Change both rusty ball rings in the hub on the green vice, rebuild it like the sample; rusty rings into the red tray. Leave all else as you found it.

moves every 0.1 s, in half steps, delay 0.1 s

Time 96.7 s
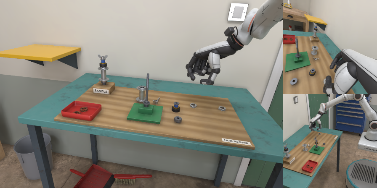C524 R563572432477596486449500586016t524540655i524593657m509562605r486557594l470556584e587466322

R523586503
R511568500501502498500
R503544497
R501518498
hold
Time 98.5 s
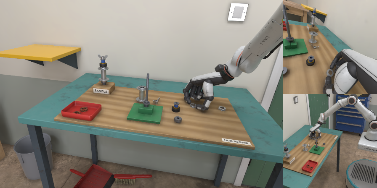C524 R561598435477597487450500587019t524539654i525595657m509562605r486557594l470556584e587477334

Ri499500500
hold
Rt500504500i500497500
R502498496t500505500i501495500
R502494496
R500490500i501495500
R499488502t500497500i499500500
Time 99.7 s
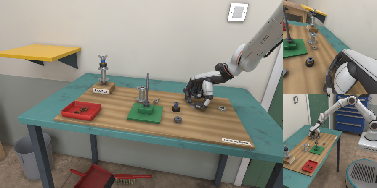C524 R561597436478597487450500587011t524543654i525587656m509562603r486557591l469556583e587477334

Rt501509497i502492496m500499495r500500496l501501496
Rt501512496i502489495
Rm500500495r500500496l501501496
R501496498t501513495i502488495m500500495r500500496l501501497
R501480498m500500496r500500496l501501497
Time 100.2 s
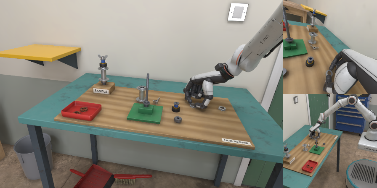C524 R561597436478597487450500587010t525544654i525587656m509561599r486557589l470557580e587477334

R499460497m500500496r500501496l500501497
R493432495m500500496r500501496l500501497
R485414489m500500496r499501496l500501497
R471404485m500501496r499501496l500501497
R456406481500500500500
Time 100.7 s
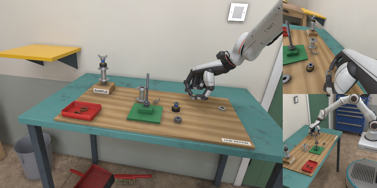C524 R559581435477597488451500587010t525544655i526587657m509562592r486558582l470559575e585468325

R441414476m500502498r500502498l500501498
R430422471
R422430468
R419438465r499502499
R415444465
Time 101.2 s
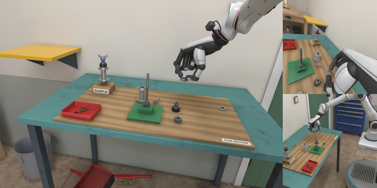C524 R541560428478597488451500587011t525544655i526587657m509564589r486560580l469560572e578459312

R411446463
R409450463
R411456463
R418472464
R429490469
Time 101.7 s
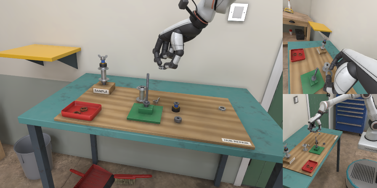C524 R519548420478597488451500587011t525544655i526587657m509564589r485561579l469560572e572455304

R454510480
R479520489
R495516496
hold
hold
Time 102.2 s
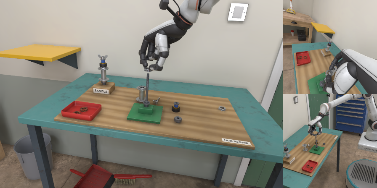C524 R508550415478597487451500587011t525544655i526587657m509564589r485561579l469560572e570455303

R502498496
hold
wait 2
R503508499
R505518498
R503528497499500502500
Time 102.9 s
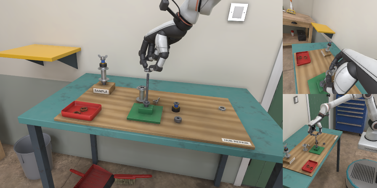C524 R508552415478597487451500587011t525544655i526587657m509564589r485561579l469560572e569455303

R501534498
R501552498
R501568498
R503578499
R503574499
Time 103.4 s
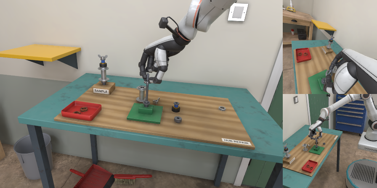C524 R508564415477596487451500587011t525544655i526587657m509564589r485561579l469560572e568457308

R503562499
R501548498
R501534498
R502526496
R502512496
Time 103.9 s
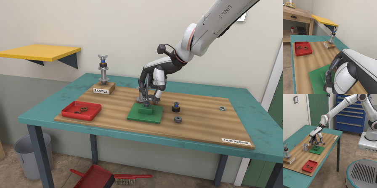C524 R508581415477596487451500587011t525544655i526587657m509564589r485561579l469560572e566462315

R503502499
hold
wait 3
R501498498t501506498i501494498
Rt500500499i500499500
Rt500499500i500501500
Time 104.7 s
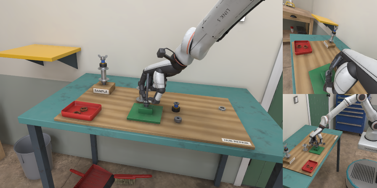C524 R508583415477596487451500587011t525544655i526587657m509564589r485561579l469560572e566462315

R501496498t500498500i500502500
R502480496t500497500i500503500
R502460496t499495500i499506499m500498507r500498506l501498505
R502436496t499497500m500499508r500498505l500498504
R501418498m500500508r500497509l500498506
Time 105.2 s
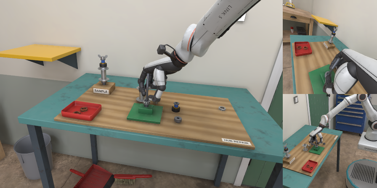C524 R508577415477596487451500587017t525539654i525592656m509562593r486560583l469558575e567460312

R503410499i499501500m500500509r500500506l500499503
R503410497r500500505l502497505
R502418496m500499505r500500503l502498504
R500430500r500500503l501499504
R500454515r500499502
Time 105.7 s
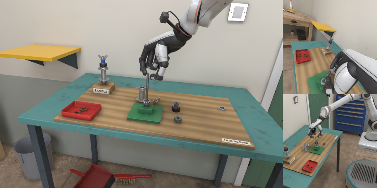C524 R508554415477597488451499587018t524539655i524594656m509562604r486558591l470555582e570455303

R499476537m500500501r500499502l500500502
R499502563
R496520583
R498538591
R499554582
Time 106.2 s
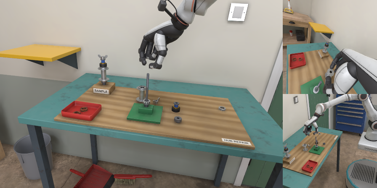C524 R507552428478597486450501587018t524539655i524594656m509561605r486557594l470555584e567461315

R499570563
R498578539
R499564517
R500546504
R503522499
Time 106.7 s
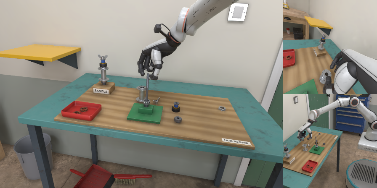C524 R506570443478596486450501587018t524539655i524594656m509561605r486557594l470555584e565475331

hold
hold
R501498498
hold
hold
hold
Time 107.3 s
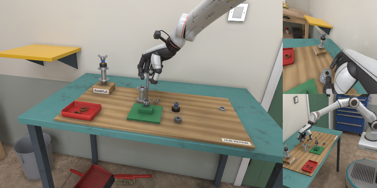C524 R506573444477596487451500587018t524539655i524594656m509561605r486557594l470555584e564475331

R495510502t500497500i500503500
R488524508
R485536509
R489534506
R495530502
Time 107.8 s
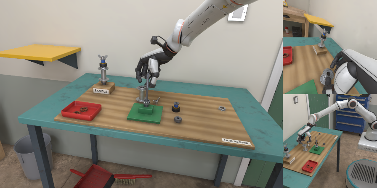C524 R503580445477596487451501587022t524536655i524597656m509561605r486557594l470555584e563480335

R500518500
R503508499
hold
Rt499500501
Ri499500501
Rt499505501i499498501
R500500500i500496501
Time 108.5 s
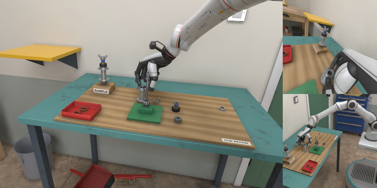C524 R503582446477597487451500587021t524537654i524596656m509561605r486557594l470555584e562481336

R499496502i501495500
R500496500500500500500t500498500i501495500
R501496498t500497500i501495500
Rt500500499i500498499
Rt500503499i500498498m500500497r500500497l501501498
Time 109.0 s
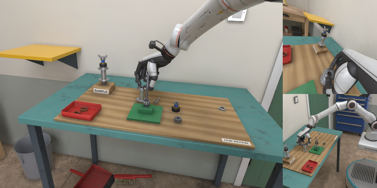C524 R503582447477597487451500587017t524538654i525590657m509561605r486557594l470555584e562481336

Rt500506499i500496499m500500495r500500496l501501496
Ri501495499r500500496
Rm500500495r500500496l501501496
Rt501507498i501493497m500500495r500500496l501501497
R501494498r500501496l501501497
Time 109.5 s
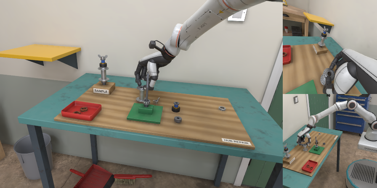C524 R503582446477597487451500587016t524539655i525591657m509562598r486557587l470557579e562481336

R501480498t501508498m500500496r500501496l500501497
R502460496t501508497m500500496r500501496l500501497
R502432495t501509497i502492497m500500496r500501496l500501497
R503412493t501510496i502491496m500501497r500501497l500501497
R504398486t501511496i502490496m500501497r499501497
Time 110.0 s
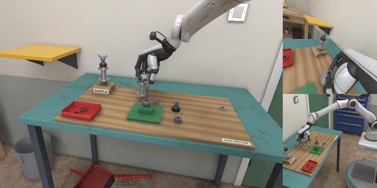C524 R503569446477597488451500587016t524539655i525590657m509562591r486559582l469558574e563476332

R505394478i501489496m500502498r499502498l500501499
R505398467t501512495i502488495
R507400455t501513495
R509410439i502487494
R512420427t501514495
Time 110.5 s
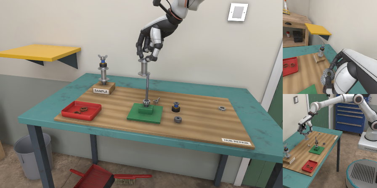C524 R504543436477597488451499587017t524539655i525590657m509564589r485560580l469560573e566464318

R513432421
R512442418
R510466426
R509490440
R507516464
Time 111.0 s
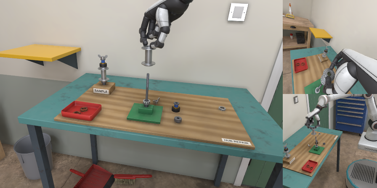C524 R507531417477597489451499587017t524539655i524590657m509564589r485560580l469560573e571454299

R504526482
R503520493
hold
hold
hold
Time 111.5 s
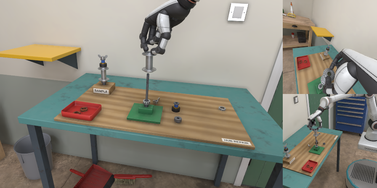C524 R508535415477597487451500587017t524539655i524590657m509564589r485560580l469560573e571453299

R501498498
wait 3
R499508497
R497518497
R497530497
R499536497
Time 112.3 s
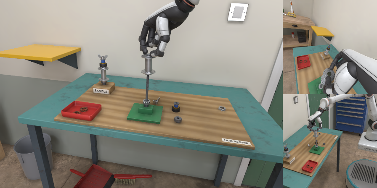C524 R507539415477597487451500587017t524539655i524590657m509564589r485560580l469560573e570454300

R501552498
R503566499
R503572499
R503572499
R501560498
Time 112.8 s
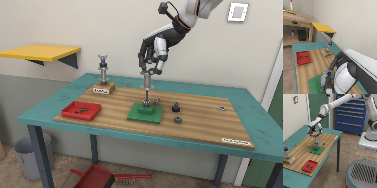C524 R507557415477597487450500587017t524539655i524590657m509564589r485560580l469560573e569456305

R501546498
R502530496
R503518497
R503512499
R501512498
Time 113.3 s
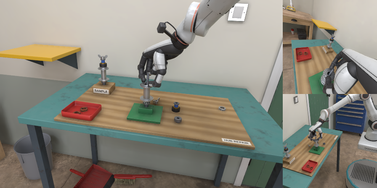C524 R507566415477597487451500587017t524539655i524590657m509564589r485560580l469560573e568458308

R501508498
hold
Rt500514494r500501499
hold
Rt500511496i502490496
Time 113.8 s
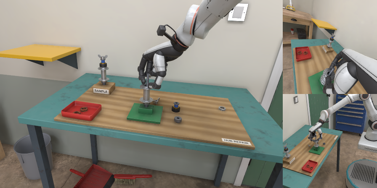C524 R507567415477597487451500587017t524539655i524590657m509564589r486561580l469560573e568458309

Rt500504499i501496499
R500498496t500499500i500501500r500499500
Rt500498500
R502496496t500497500i499503500
R503480497t500497500i499504500m500500501r500500501l500500501
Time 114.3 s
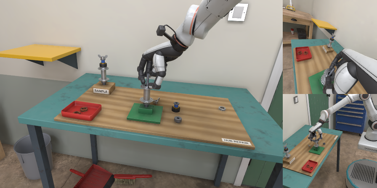C524 R506567415477597487451500587018t524538655i525591657m509564589r486560580l469560573e568458309

R503462497t499496500i499507500m500499507r500499502l500500504
R501448498t500498500i500505499m500499508r500498508l501497507
R501444498i500503499m500500509r500498506l502495506
R503448499m500500508r500499504l501498506
R512464498m500499507r500500503l501499504
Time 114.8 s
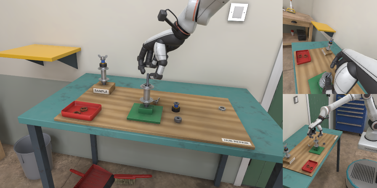C524 R507555415477597488451500587025t524534655i524598656m509563601r486557587l470555581e569456304

R531482503r500500503
R556496507r500500503l501500502
R577512509r500500503
R593520512r500500503l500500501
R599524513r500500503
